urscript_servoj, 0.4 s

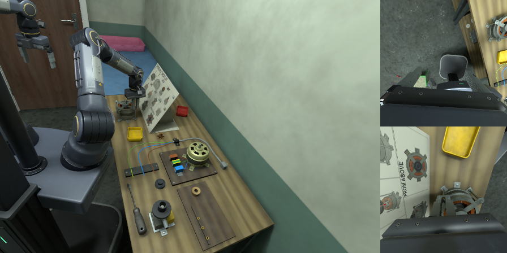R joints -36 66 -61 87 42 54 114, 533 -195 94, 0 -1 -100, -62 78 0, 9. L joints -23 6 -8 102 -19 78 20, 381 203 340, 0 0 -100, 0 -100 0, 110. Torso joints 559. Base. Camera -441 -504 780, 79 -4 -61, 9 -98 18
servoj([-0.6367, 1.1532, -1.0628, 1.5203, 0.7304, 0.9386, 1.9911]) # right
rq_move(234) # right
servoj([-0.3979, 0.1005, -0.1450, 1.7886, -0.3323, 1.3567, 0.3409]) # left
rq_move(0) # left
set_torso([0.559])
set_base([0.000, 0.000, 0.0000])

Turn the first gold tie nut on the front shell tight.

servoj([-0.6356, 1.1495, -1.0576, 1.5204, 0.7302, 0.9401, 1.9839]) # right
rq_move(199) # right
servoj([-0.3975, 0.1013, -0.1452, 1.7885, -0.3322, 1.3559, 0.3407]) # left
